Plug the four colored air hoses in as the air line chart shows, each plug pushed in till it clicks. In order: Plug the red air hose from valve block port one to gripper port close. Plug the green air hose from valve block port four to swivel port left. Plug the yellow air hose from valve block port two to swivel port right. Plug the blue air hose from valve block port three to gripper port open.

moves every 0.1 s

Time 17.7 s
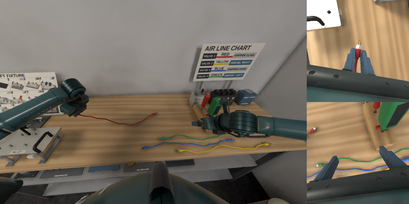C540 R563603336495578563600500509102e625538261 L393600346453586518532498595014e374560276

R545523507503496501500
R542522506503496500500
R538521505503496500500
R529517503502497501500
R518511502
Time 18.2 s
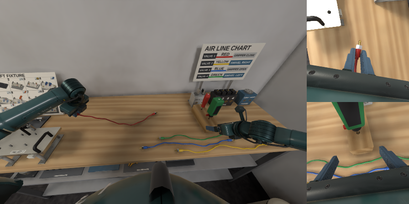C540 R585615338489575566599500516102e629541247 L393600346453586518532498595014e374560276

R508504501500499500500
R502501500
hold
hold
R498506505500501500496
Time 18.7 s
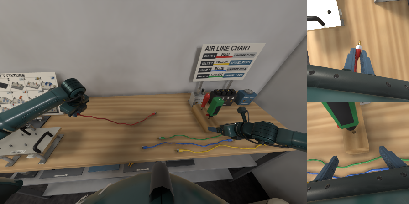C540 R587616339489575566599500517102e629541247 L393600346453586518532498595014e374560276

R496513511e496500520
R495520519
R494524523501500500494
R494524521
R495520517500500500500e491514520
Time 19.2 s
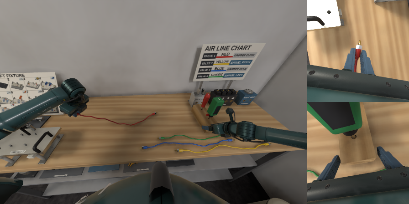C540 R584627349489574566599500516092e625544260 L393600346453586518532498595014e374560276

R498514513e494513511
R499510508e496508507
hold
hold
hold
